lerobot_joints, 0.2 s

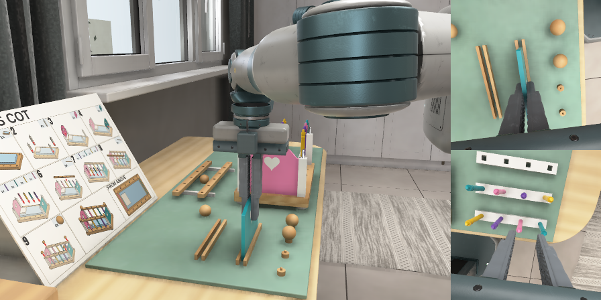R joints 103 78 -87 123 -79 102 -133, 440 -434 207, 0 0 -100, 0 -100 0, 35. L joints 91 58 -96 127 87 -85 -21, 479 287 75, 0 0 -100, -100 0 0, 5. Torso joints 582. Base. Camera 343 985 374, 25 -94 -24, -97 -25 0
{"right_j1.pos": 103.1, "right_j2.pos": 77.7, "right_j3.pos": -86.8, "right_j4.pos": 123.3, "right_j5.pos": -78.7, "right_j6.pos": 101.7, "right_j7.pos": -133.0, "right_grip.pos": 28, "left_j1.pos": 90.9, "left_j2.pos": 58.4, "left_j3.pos": -96.0, "left_j4.pos": 126.8, "left_j5.pos": 87.1, "left_j6.pos": -85.5, "left_j7.pos": -21.4, "left_grip.pos": 4, "t1.pos": 582.5, "forward.pos": 0.0, "left.pos": 0.0, "turn_left.pos": 0.0}

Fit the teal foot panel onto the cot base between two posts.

{"right_j1.pos": 103.1, "right_j2.pos": 77.7, "right_j3.pos": -86.8, "right_j4.pos": 123.3, "right_j5.pos": -78.7, "right_j6.pos": 101.7, "right_j7.pos": -133.0, "right_grip.pos": 28, "left_j1.pos": 91.8, "left_j2.pos": 58.5, "left_j3.pos": -95.5, "left_j4.pos": 126.9, "left_j5.pos": 88.3, "left_j6.pos": -86.3, "left_j7.pos": -21.5, "left_grip.pos": 0, "t1.pos": 582.5, "forward.pos": 0.0, "left.pos": 0.0, "turn_left.pos": 0.0}
